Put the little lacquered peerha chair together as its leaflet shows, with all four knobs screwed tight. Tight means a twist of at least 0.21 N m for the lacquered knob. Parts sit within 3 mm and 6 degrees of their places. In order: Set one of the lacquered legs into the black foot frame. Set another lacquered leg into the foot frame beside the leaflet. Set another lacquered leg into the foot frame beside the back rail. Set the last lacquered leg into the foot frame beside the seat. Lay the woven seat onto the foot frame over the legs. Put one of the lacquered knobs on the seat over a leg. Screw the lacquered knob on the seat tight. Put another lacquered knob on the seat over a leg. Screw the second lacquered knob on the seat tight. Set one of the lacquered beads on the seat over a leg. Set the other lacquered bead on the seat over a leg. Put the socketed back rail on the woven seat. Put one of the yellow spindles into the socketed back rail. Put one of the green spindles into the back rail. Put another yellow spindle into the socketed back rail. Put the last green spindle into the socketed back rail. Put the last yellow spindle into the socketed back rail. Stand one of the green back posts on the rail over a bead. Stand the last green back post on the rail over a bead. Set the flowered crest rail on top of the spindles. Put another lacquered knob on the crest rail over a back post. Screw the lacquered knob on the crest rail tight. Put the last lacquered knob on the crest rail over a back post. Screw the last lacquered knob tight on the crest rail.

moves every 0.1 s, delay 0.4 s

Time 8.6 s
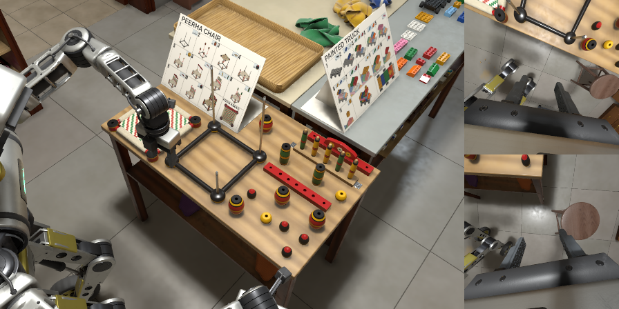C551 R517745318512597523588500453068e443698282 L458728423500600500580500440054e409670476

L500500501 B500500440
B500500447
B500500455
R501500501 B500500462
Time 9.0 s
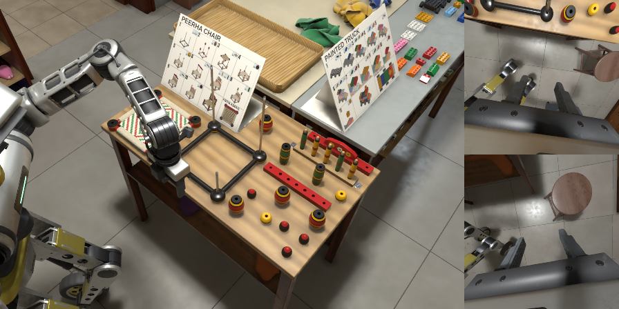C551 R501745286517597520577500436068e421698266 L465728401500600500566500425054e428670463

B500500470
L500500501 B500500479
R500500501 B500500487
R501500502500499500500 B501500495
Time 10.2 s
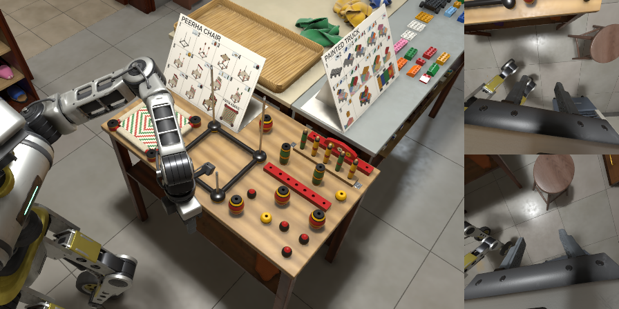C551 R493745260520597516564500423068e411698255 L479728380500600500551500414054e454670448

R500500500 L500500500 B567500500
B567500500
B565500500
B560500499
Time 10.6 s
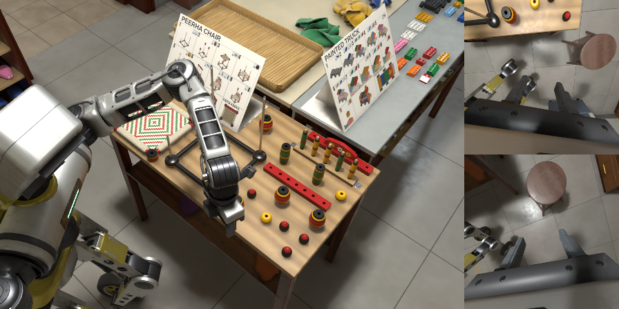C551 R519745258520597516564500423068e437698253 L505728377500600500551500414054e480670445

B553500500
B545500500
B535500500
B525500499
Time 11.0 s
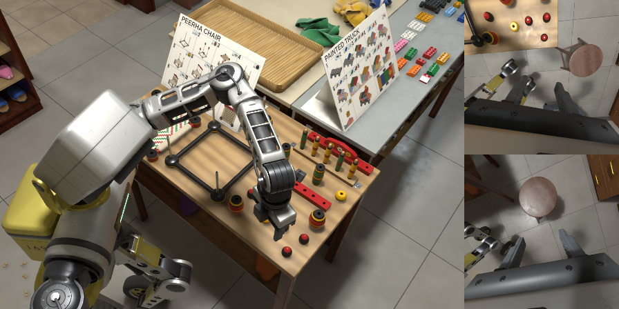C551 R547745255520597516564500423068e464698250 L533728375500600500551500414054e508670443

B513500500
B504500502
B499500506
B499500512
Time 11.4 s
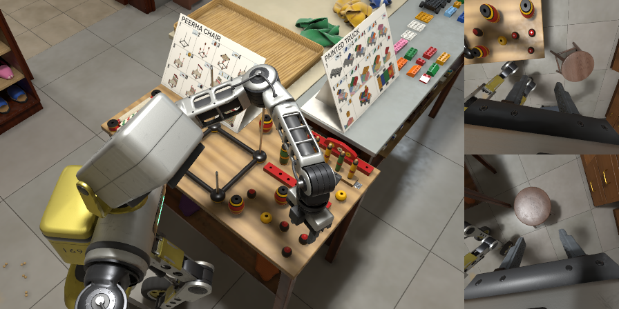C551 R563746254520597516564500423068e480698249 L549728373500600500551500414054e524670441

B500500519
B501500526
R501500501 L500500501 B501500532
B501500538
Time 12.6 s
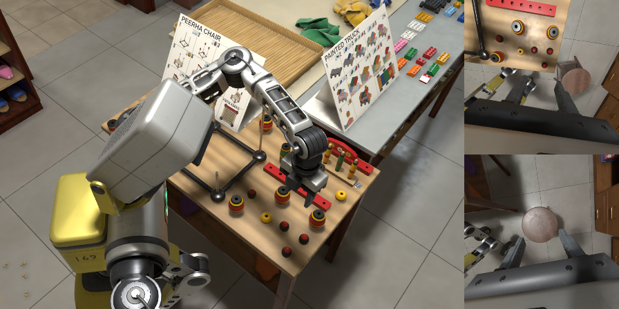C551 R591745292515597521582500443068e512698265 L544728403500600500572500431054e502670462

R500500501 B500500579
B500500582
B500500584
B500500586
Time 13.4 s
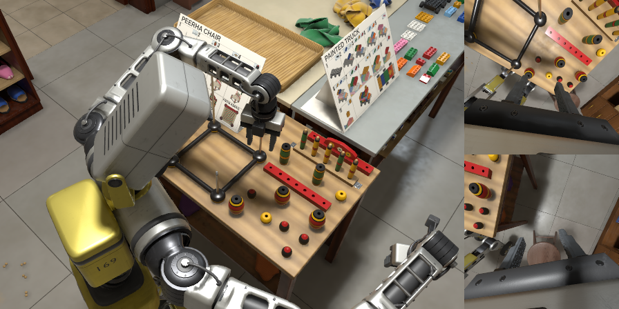C551 R610745369504597526599500486068e552698309 L519728447500600500595500470054e455670481

B500500585
B500500583
B500500581
B500500579
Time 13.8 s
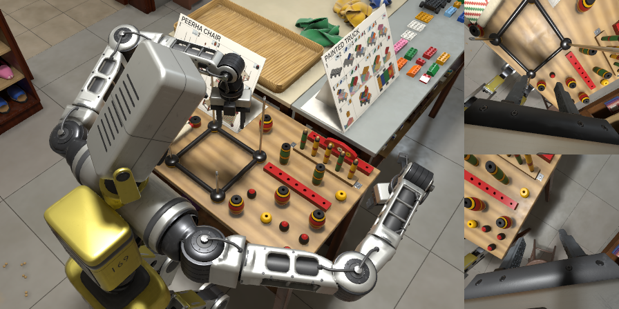C551 R605745413497597526599500512068e564698340 L496728465500600500600500496054e426670482

B500500576
B500500572
L501500500 B500500567
B500500563
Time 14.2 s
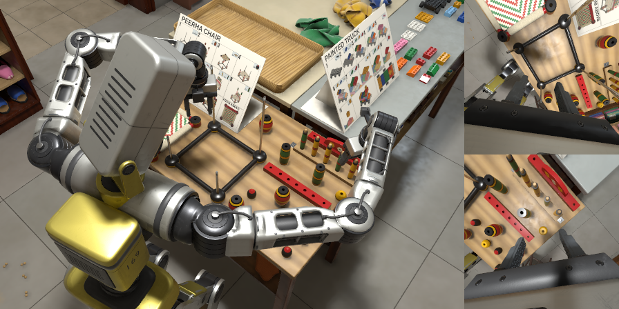C551 R590745451491597524594500535068e567698372 L472728476500600500598500520054e399670475

B500500559
R501500500 B500500554
B500500548
R501500499 B500500542
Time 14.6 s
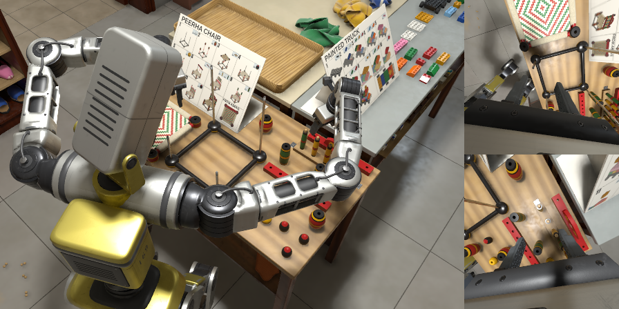C551 R570745480486597522584500554068e565698398 L450728481501600500592500539054e379670465

B500500536
B500500530
L501500500 B500500524
B500500517
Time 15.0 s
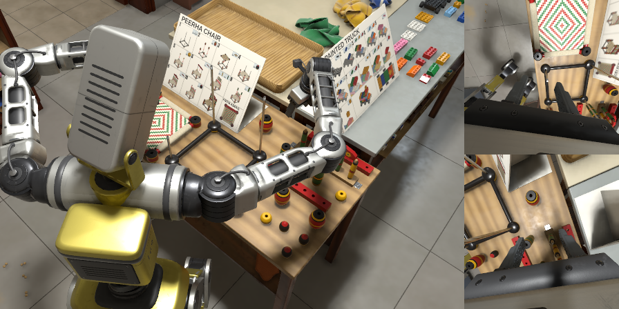C551 R553745498483597520576500565068e559698416 L433728481501600500585500552054e366670456

R501500499 L501500500500500501500 B500500510
hold
hold
hold
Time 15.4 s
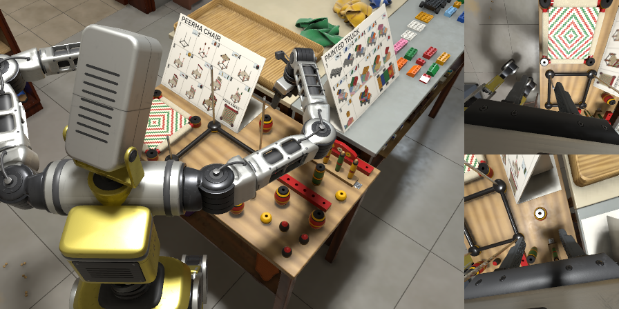C551 R543745506482597518571500571068e556698425 L425728481501600500581500558054e360670450

hold
R501504490500493500500
R502508478500485500500
R502512466501478501500
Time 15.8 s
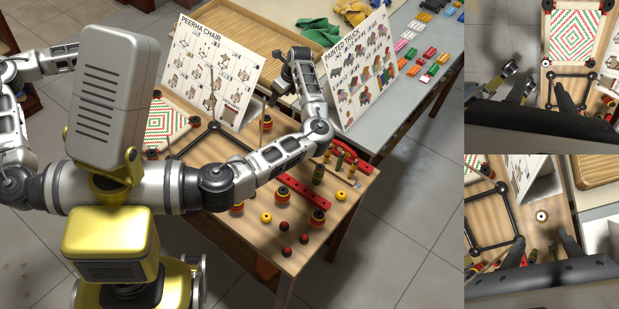C551 R543745507482597518570500571068e556698425 L425728481500600500581500559054e360670450

R501515458501472502500
R498516453501468503500
R495517451501467505500
R490517450500468507500
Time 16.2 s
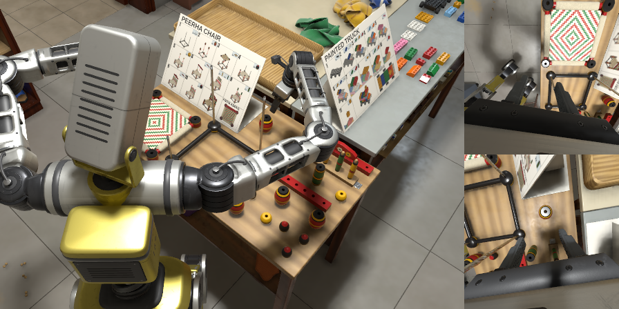C551 R543748499478596515555499583068e559700418 L425728481500600500581500559054e360670450

R486516450500468508500
R480515451499469510500
R475514451498470513500
R470514453496472514500
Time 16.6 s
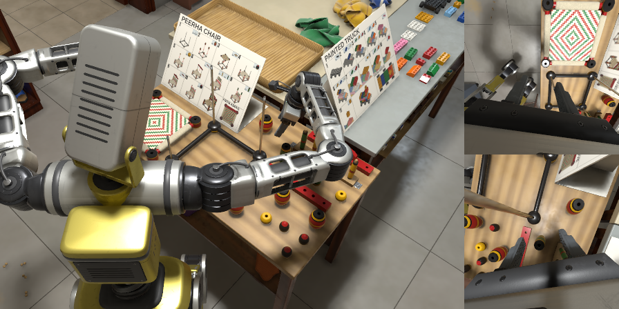C551 R541756478468594504511500599068e565700404 L425728481500600500581500559054e360670450

R467513454494473515500
R465511456492475515500
R465510457491476515500
R465510458490477514500
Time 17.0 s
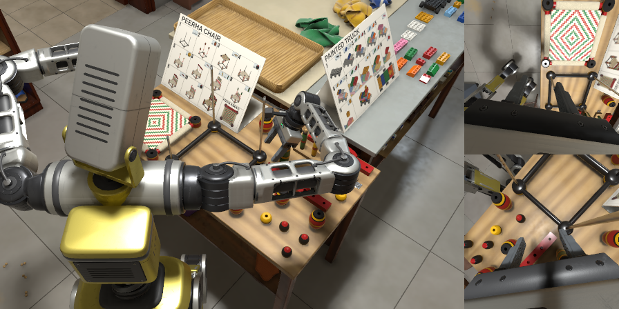C551 R531762457454588485468500595068e567699396 L425728481500600500581500559054e360670450

R468510461490479512500e496510514
R477510471492485508500e496508513
R486510482495491505500
R493507491
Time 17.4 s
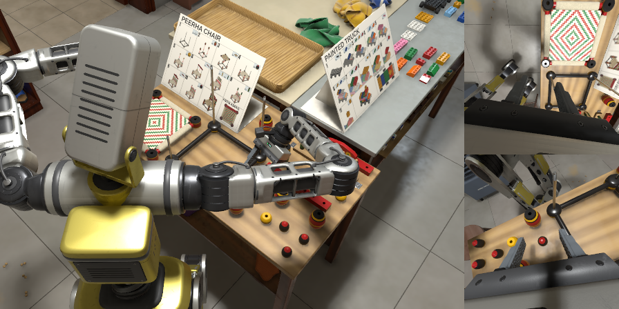C551 R516766439447573457436500577068e566703398 L425728481500600500581500559054e360670450

hold
R500500500500500500500
hold
hold
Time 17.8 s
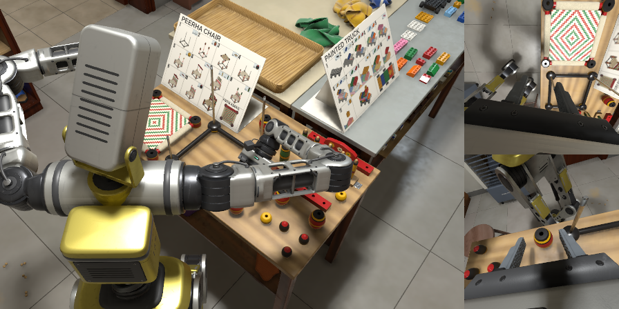C551 R509770430449564443425500566068e565705402 L425728481500600500581500559054e360670450

R498508498
R497517495
R495525492
R494527491500500499500
R494524492
R495520494
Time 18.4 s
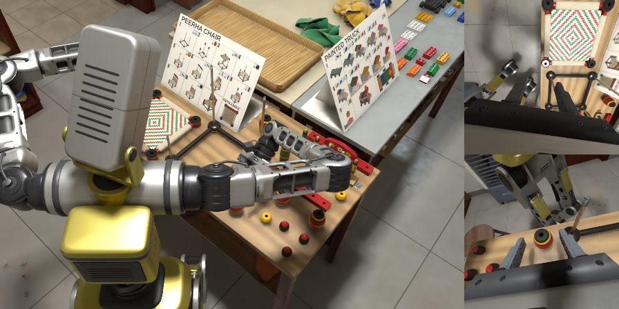C551 R508772429449564443425500566068e565707403 L425728481500600500581500559054e360670450

R496515495
R497511496
hold
R500502500
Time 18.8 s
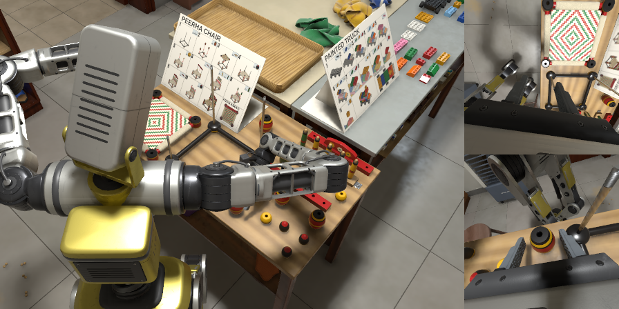C551 R506783426450564442425501566068e564710404 L425728481500600500581500559054e360670450

hold
hold
R500500500500500500473
hold
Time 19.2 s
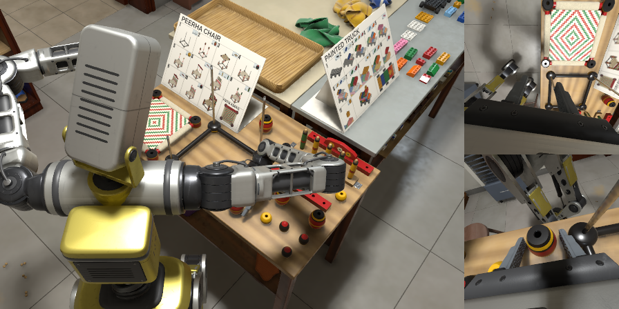C551 R505787424450564442425501566068e563712405 L425728481500600500581500559054e360670450

hold
hold
R500498500
R499489500
R498478501500502500500
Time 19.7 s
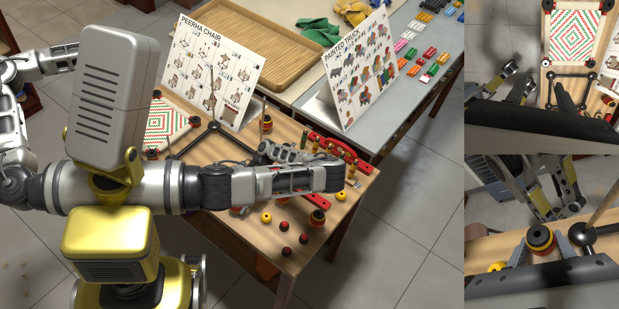C551 R505787425450564443425501566049e563712405 L425728481500600500581500559054e360670450

R497465503500505500500
R495455504500507500500
R494450505500509501500
R493450506499510501500
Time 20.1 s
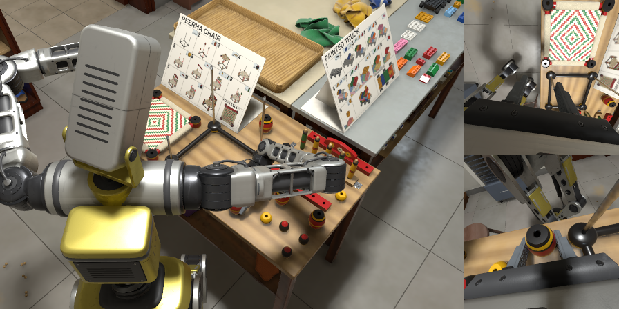C551 R505784425450565443425501566049e564710403 L425728481500600500581500559054e360670450

R491450508499510501500
R486453511500510500500
R479461517500511500500
R474470521499511501500
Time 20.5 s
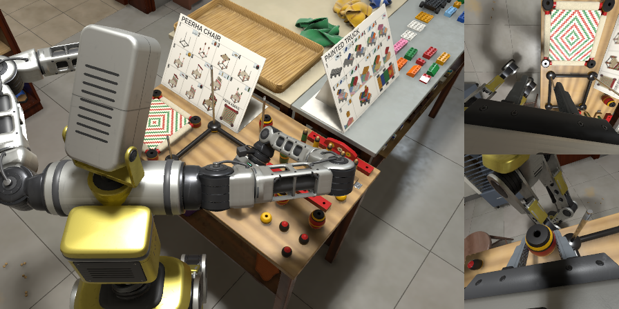C551 R502765427443565449433500575049e567701396 L425728481500600500581500559054e360670450

R475482519499508501500
R481492514500505500500
R490498508
hold
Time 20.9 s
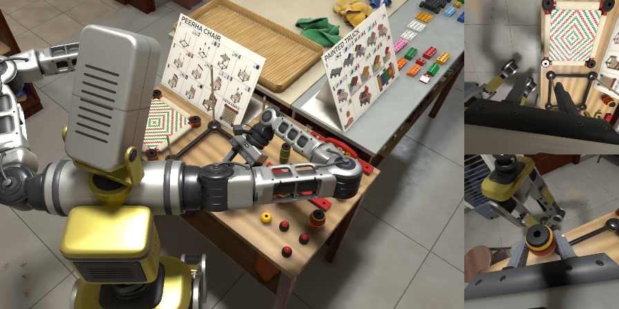C551 R495747432436565459446501584049e567699395 L425728481500600500581500559054e360670450

hold
R500500500
hold
hold
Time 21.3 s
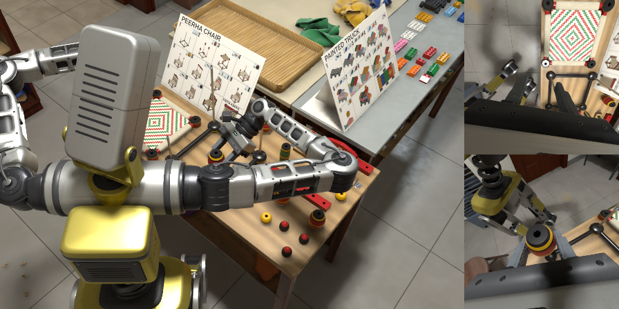C551 R489743437434565462451501587049e566701399 L425728481500600500581500559054e360670450

R500508500500501501500
R500516500e500499501
R501516500
R500512500
R500512499
R500515500
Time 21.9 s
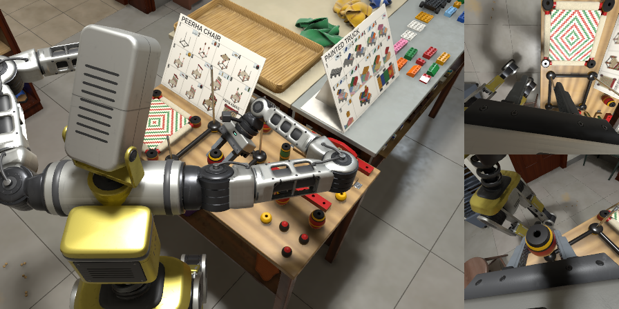C551 R489746437433564463452500588049e566701399 L425728481500600500581500559054e360670450

R500525500
R500536500
R500544500
R500545500
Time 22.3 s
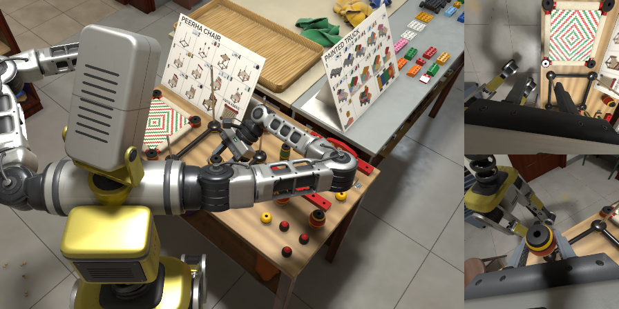C551 R489751437433564463452500588049e566702400 L425728481500600500581500559054e360670450

R500538500
R500529500
R500520500
R500513500
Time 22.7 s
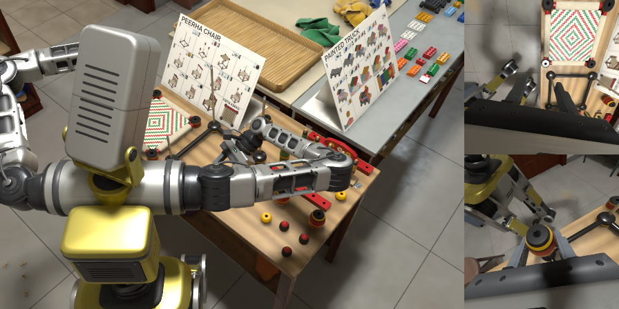C551 R489767437433564463452501588049e564707404 L425728481500600500581500559054e360670450

R500506500
hold
hold
R500500500
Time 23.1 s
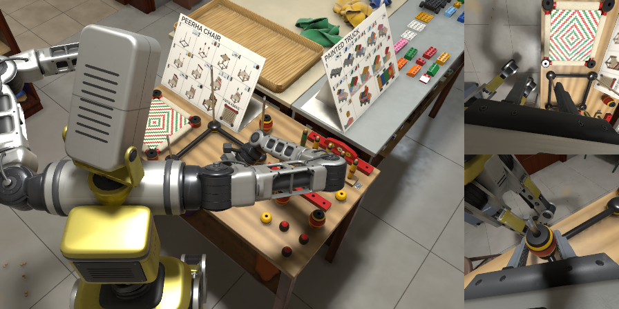C551 R489779437433564463452500588049e563711406 L425728481500600500581500559054e360670450

hold
hold
hold
R500500500500500500519
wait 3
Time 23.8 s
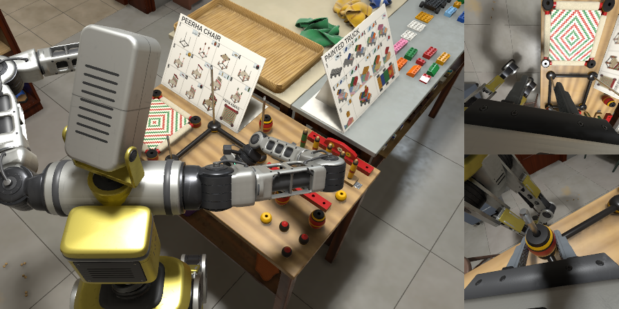C551 R489779437433564463452500588049e563711406 L425728481500600500581500559054e360670450

hold
R503492502
R506482503500501499500
R513472502501504499500
R519466498501507499500
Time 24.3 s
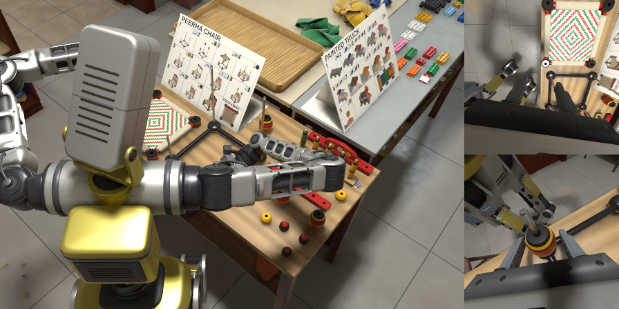C551 R489779437433564463452500588068e563711406 L425728481500600500581500559054e360670450

R532474492501509499500
R543488487500509498500
R549498485500508499500
R550501485500508499500
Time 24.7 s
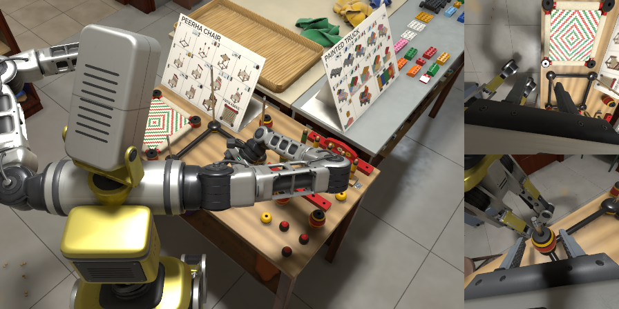C551 R494769438432565467457500590068e566705399 L425728481500600500581500559054e360670450

R551503484500508498500
R551503484500508498500
R551503484500508499500
R551503485500508499500
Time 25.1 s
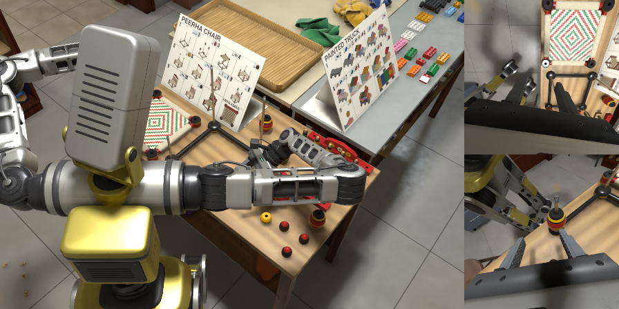C551 R513766432429567477469500595068e568693384 L425728481500600500581500559054e360670450

R550503485500508498500e498493486
R550502485500508498500
R551502484501508498500
R551503484500508498500
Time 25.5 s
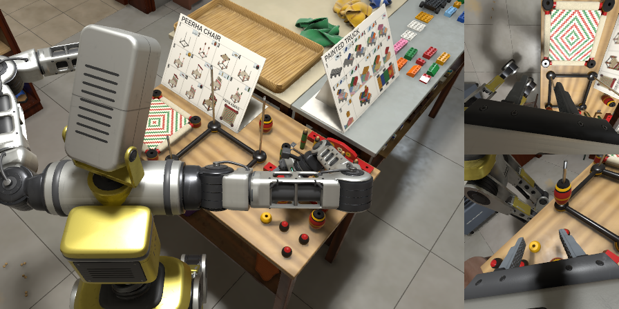C551 R535767425428568486481500598068e568686375 L425728481500600500581500559054e360670450

R550503485500508498500
R547504486500508498500
R535506488500506498500
R521509492500504499500
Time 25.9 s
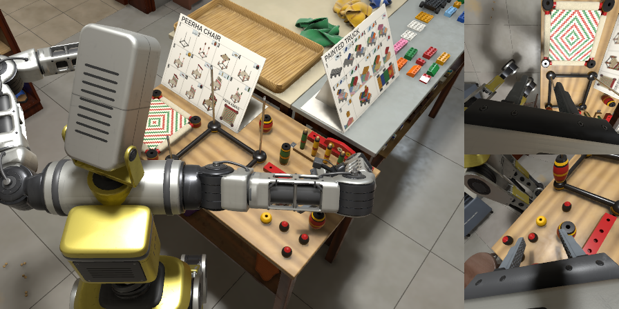C551 R557767418429570495493500600068e567685372 L425728481500600500581500559054e360670450

R510507497
hold
R500501500
hold
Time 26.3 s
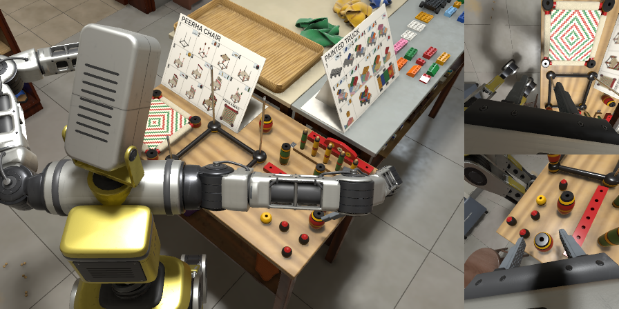C551 R572770413430572502502500600068e567687374 L425728481500600500581500559054e360670450

hold
R497508500
R493517500499500499500
R490524500
R490526500
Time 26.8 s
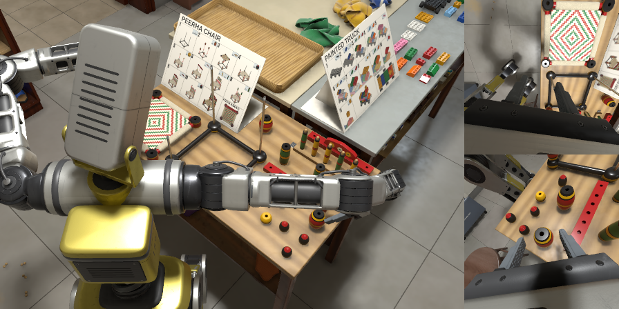C551 R573771413430572502503500600068e568688375 L425728481500600500581500559054e360670450

R491524500
R493520500
R495515500
R497510500
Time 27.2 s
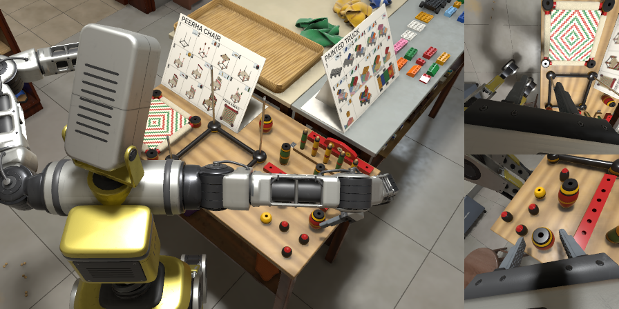C551 R569780413431572501503501600068e568691378 L425728481500600500581500559054e360670450

R499505500
R499502500
hold
hold
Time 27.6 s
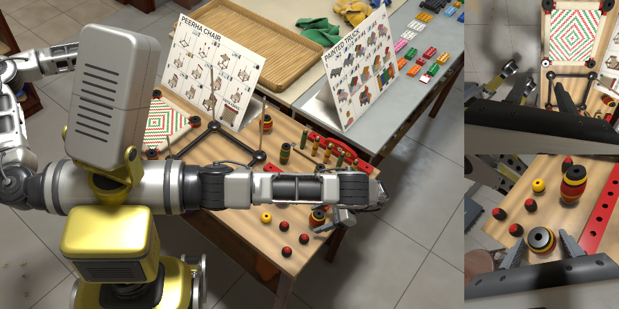C551 R567786413431572501503501600068e568693381 L425728481500600500581500559054e360670450

R500500500500500500473
hold
hold
hold
R500498500
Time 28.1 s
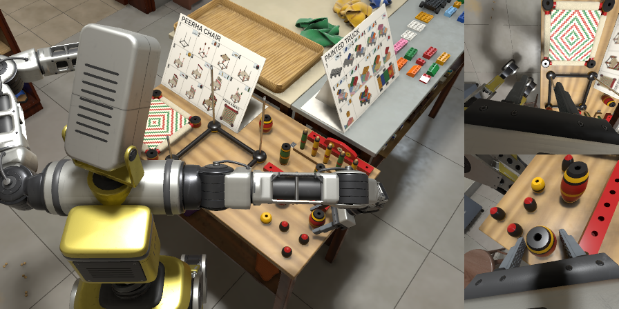C551 R567787413431572501503501600068e568694381 L425728481500600500581500559054e360670450

R498488502
R495477506
R490465513
R484458519
R478457524
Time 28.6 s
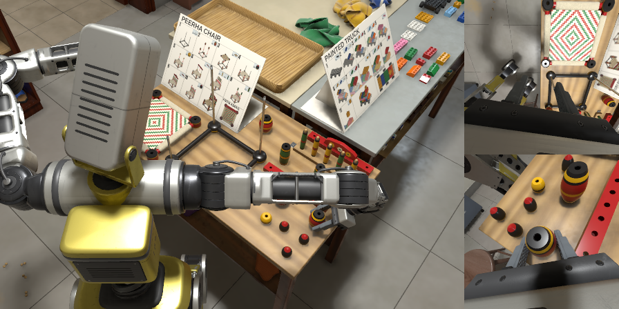C551 R567786413431572501503501600050e568692380 L425728481500600500581500559054e360670450

R473459526500501501500
R469463527500503501500
R466467528500504501500
R462472528500504501500
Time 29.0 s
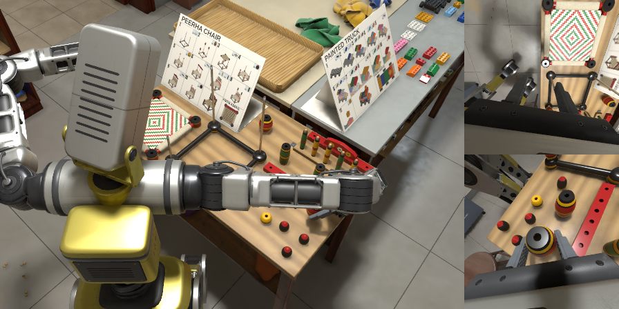C551 R562771420431573501503501600050e567685372 L425728481500600500581500559054e360670450

R459475529500505501500
R459477529500505500500
R459477529501505500500
R458477530501506501500
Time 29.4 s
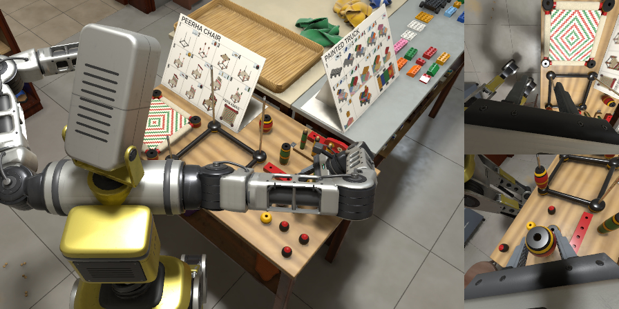C551 R548756431431572504507501600050e566682369 L425728481500600500581500559054e360670450

R458478530500507501500
R460478531500508501500
R462477533500510500500
R464476536500514500500
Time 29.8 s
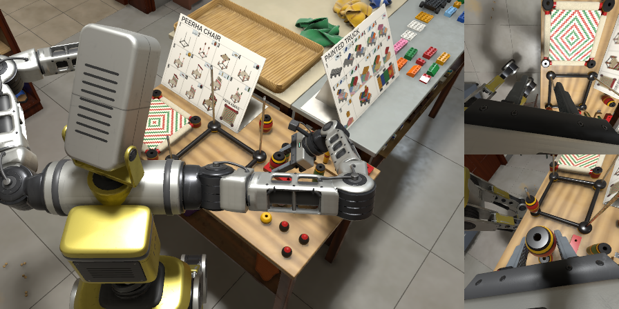C551 R530746444432573509514500599050e567683371 L425728481500600500581500559054e360670450

R466476539500517501500
R469475541500519501500
R472476543500522500500
R475476545500525500500
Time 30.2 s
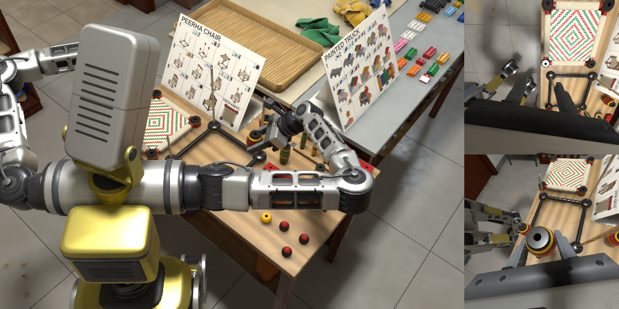C551 R513737457434573518527501596050e568688380 L425728481500600500581500559054e360670450

R478475546500528500500
R481475548500531500500
R484475549500533500500
R486476549500534500500
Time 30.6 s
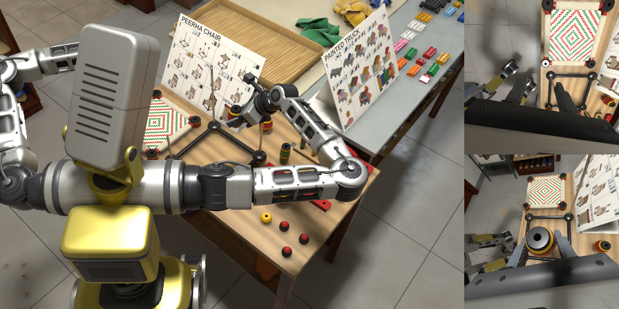C551 R501727475442573536553501585050e567697395 L425728481500600500581500559054e360670450

R487476549500534500500e466496560
R487477547500533500500e460490557
R488478543500532499500e457487551
R491483533500525499500e464486537
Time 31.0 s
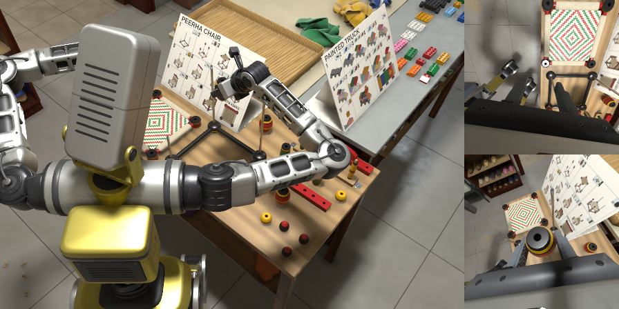C551 R493716495463573558585501553050e559703419 L425728481500600500581500559054e360670450

R495489523500518499500
R499495511
R500498503500503500500
R501500500
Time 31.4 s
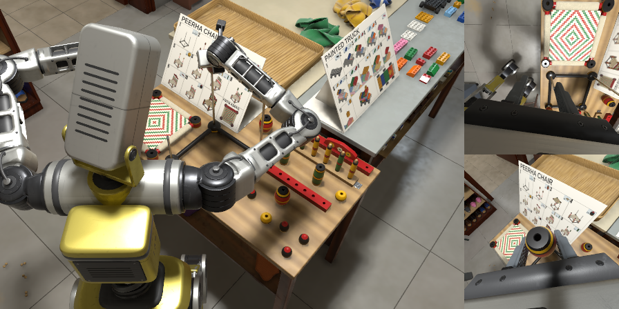C551 R487706514493572569600501510050e542698440 L425728481500600500581500559054e360670450

hold
hold
hold
R502509501
